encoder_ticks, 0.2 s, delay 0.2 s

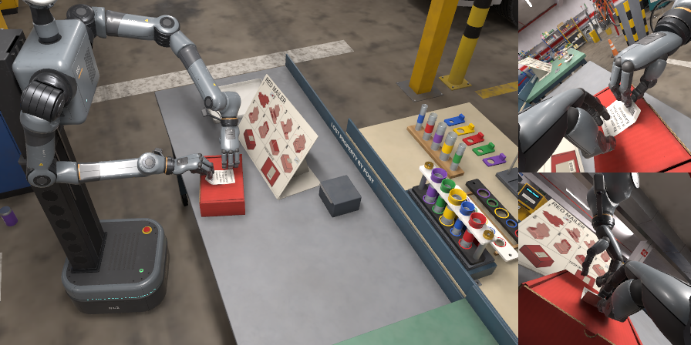R joints -25 3 -21 105 -56 -10 57, 508 -141 111, 61 9 -79, 79 3 61, 0, tips 17 40 123, 24 52 124, 6 54 124, -13 50 121. L joints 79 24 -92 70 117 -37 -38, 575 -101 123, -8 -1 -100, -11 99 0, 30, tips 17 -24 123, 26 -70 124, 6 -70 125, -15 -70 121. Torso joints 766. Base. Camera 637 -1373 1353, 3 70 -71, 100 -5 0
1768,2087,1810,3240,1411,1929,2697,0,17,40,123,24,52,124,6,54,124,-13,50,121,2948,2316,999,2840,3374,1627,1619,30,17,-24,123,26,-70,124,6,-70,125,-15,-70,121,766,0,0,2048

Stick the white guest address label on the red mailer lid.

1769,2089,1810,3239,1413,1929,2697,0,18,50,119,23,45,121,6,52,123,-13,50,121,2904,2231,1015,2731,3357,1624,1582,30,17,-24,123,26,-70,125,6,-71,125,-15,-70,121,766,0,0,2048
